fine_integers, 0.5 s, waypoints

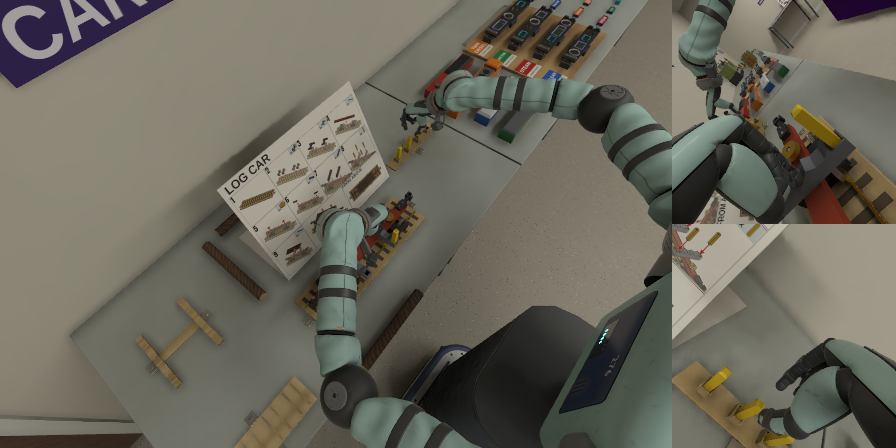R 658 -362 943, 0 1 -100, 100 2 0, 14, tips 13 21 104, 13 58 105, 6 37 62. L 532 -51 946, 4 -17 -98, -2 99 -17, 0, tips 18 -37 67, 16 -30 100, 5 -37 62. Base. Camera 301 310 1711, 36 -34 -87, -74 -67 -4
65761,-36214,94254,-21955,-22386,-34,1353,1262,2110,10447,1286,5786,10519,565,3659,6245,53225,-5126,94621,-367,30905,-2649,0,1761,-3700,6737,1645,-2975,9963,497,-3680,6228,0,0,0

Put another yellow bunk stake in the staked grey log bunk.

65828,-36266,90975,-21796,-22552,-107,653,1257,2526,10372,1287,5476,10519,562,3667,6220,53270,-5081,93997,-364,30897,-2636,0,1797,-3725,6785,1042,-4010,10350,496,-3679,6218,28,89,-8
